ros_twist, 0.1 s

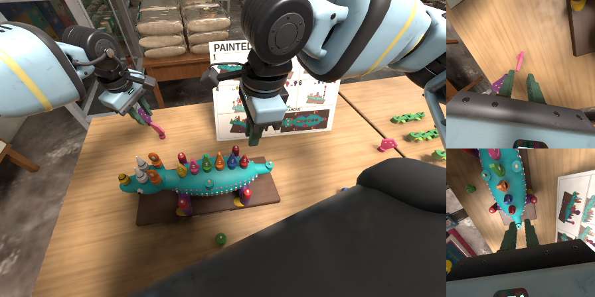R 405 -186 187, 0 0 -100, 97 -24 0, 18. L 652 35 116, 11 -13 -99, -65 74 -17, 27. Base. Camera 199 -29 474, 56 -24 -80, -39 -92 0

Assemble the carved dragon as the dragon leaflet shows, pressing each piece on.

right_twist: {linear: {x: -0.060, y: -0.240, z: -0.057}, angular: {x: 0.00, y: 0.00, z: 0.00}}
right_gripper: {position: 0.018}
left_twist: {linear: {x: 0.005, y: -0.015, z: -0.037}, angular: {x: -0.01, y: 0.01, z: -0.10}}
left_gripper: {position: 0.027}
cmd_vel: {linear: {x: 0.000, y: 0.000}, angular: {z: 0.00}}
